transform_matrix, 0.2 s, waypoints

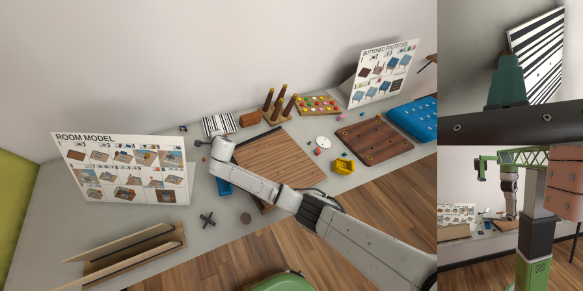R 934 41 23, 74 -8 -67, 67 -7 74, 0. Base. Head -20 57. Camera 508 171 639, 51 -18 -84, -34 -94 0
matrix: 0.101 0.670 0.736 0.934 0.995 -0.066 -0.076 0.041 -0.002 0.740 -0.673 0.023; gripper: 0.000
base: 0.000 0.000 0.000
head: -0.350 1.002

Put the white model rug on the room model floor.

matrix: 0.095 0.668 0.738 0.933 0.995 -0.060 -0.074 0.041 -0.005 0.742 -0.671 0.023
base: 0.000 0.000 -0.001
head: -0.345 1.002
